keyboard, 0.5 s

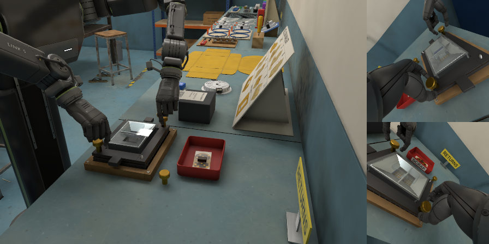R -226 398 642, -1 100 0, 93 1 -37, 20, tips 13 17 104, 13 63 106, 6 36 58, -8 35 51, -18 33 46. L -59 399 774, 1 100 0, 18 0 98, 22, tips 12 -16 104, 13 -64 105, 5 -37 58, -8 -35 51, -18 -33 46. Base. Camera 473, 0 47 88, 100 1 0

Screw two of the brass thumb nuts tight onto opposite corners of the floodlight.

R> a1 q35 thumb -1 0 1 middle 0 1 3 ring 0 1 0 little 0 -1 0 L> a1 q35 x1 index 0 2 0 middle 0 1 4 ring 0 -1 2
